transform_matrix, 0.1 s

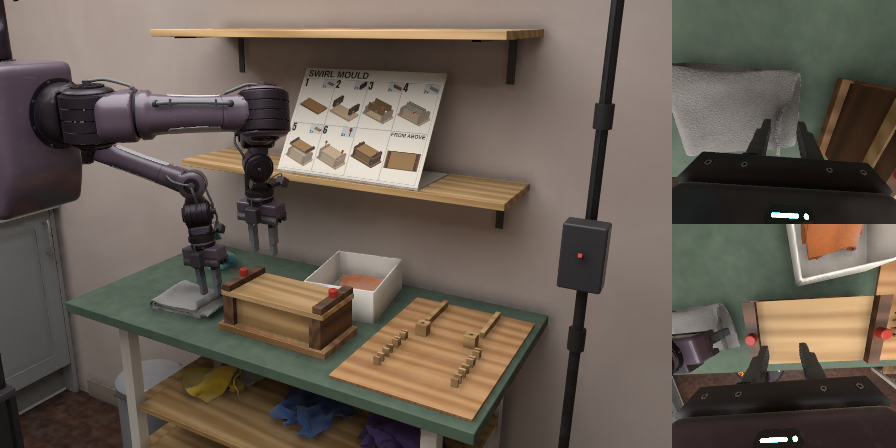R 491 -290 1067, 7 0 -100, 0 -100 0, 43. L 494 -112 918, 1 -13 -99, 4 -99 13, 36. Base. Camera -702 -1145 1588, 84 46 -30, 48 -88 0
right matrix: 0.998 0.004 0.069 0.491 0.004 -1.000 0.000 -0.290 0.069 0.000 -0.998 1.067; gripper: 0.043
left matrix: 0.999 0.042 0.005 0.494 0.043 -0.991 -0.125 -0.112 0.000 0.125 -0.992 0.918; gripper: 0.036
base: 0.000 0.000 0.000

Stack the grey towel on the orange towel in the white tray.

left matrix: 0.999 0.042 0.007 0.494 0.042 -0.990 -0.134 -0.113 0.001 0.134 -0.991 0.937
